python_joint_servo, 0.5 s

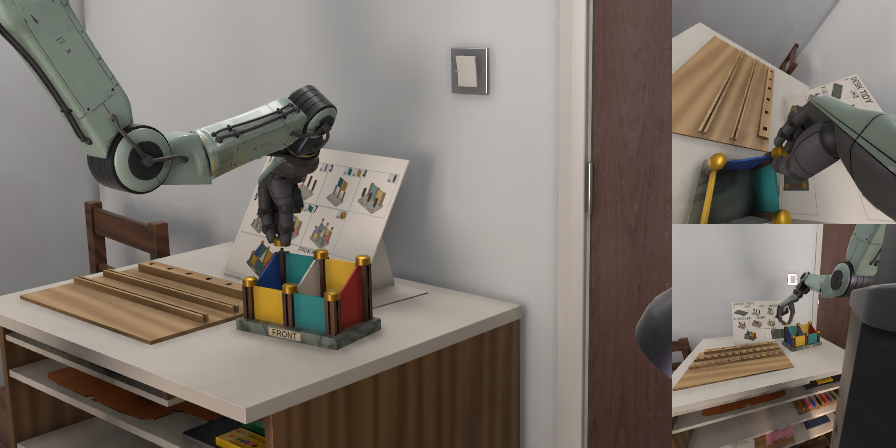R joints -36 23 79 35 -90 -70, 459 424 153, 1 0 -100, -34 94 0, 16, tips 18 37 149, 31 72 150, 8 72 149, -13 51 68. Torso joints 811. Base. Camera 451 -1491 581, 6 98 -21, 100 -6 -4
arm.servo_j([-0.623, 0.410, 1.372, 0.617, -1.571, -1.229])
arm.gripper.move(0.016)
arm.move_thumb(0.018, 0.037, 0.149)
arm.move_index(0.031, 0.072, 0.150)
arm.move_middle(0.008, 0.072, 0.149)
arm.move_ring(-0.013, 0.051, 0.068)
torso.move(0.811)
base.move(0.000, 0.000, 0.000)

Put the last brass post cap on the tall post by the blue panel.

arm.servo_j([-0.635, 0.418, 1.345, 0.586, -1.561, -1.228])
arm.gripper.move(0.001)
arm.move_thumb(0.020, 0.055, 0.144)
arm.move_index(0.029, 0.062, 0.147)
arm.move_middle(0.008, 0.065, 0.147)
